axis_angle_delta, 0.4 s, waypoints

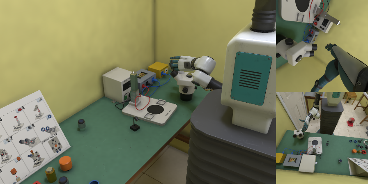R 386 -401 970, 29 -92 -27, 92 34 -17, 96, tips 16 -34 109, 22 127 109, 4 127 111, -12 128 107, -30 123 86. Base. Camera -113 812 1570, 48 -71 -51, -84 -54 -4

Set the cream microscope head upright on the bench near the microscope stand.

position: 2.1 -0.6 5.0; rotation: 0.98 0.14 -0.15 12.5; thumb: 0.0 0.0 0.0; index: 0.0 0.0 0.0; middle: 0.0 -0.1 0.0; ring: -0.1 0.1 0.0; little: 0.0 0.1 0.0
base: 0.0 0.0 0.0
